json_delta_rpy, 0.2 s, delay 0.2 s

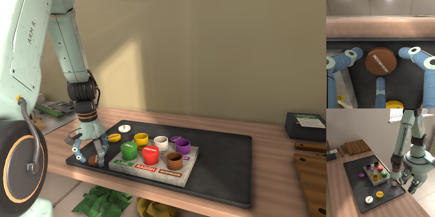R 343 175 866, 1 0 -100, 50 87 0, 69, tips 0 -42 147, 37 22 147, -37 22 147. Base. Camera -128 -295 1267, 86 37 -35, 38 -92 -5

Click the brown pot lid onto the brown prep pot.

{"arm": {"position": {"x": 0.0, "y": 0.1, "z": -0.4}}}
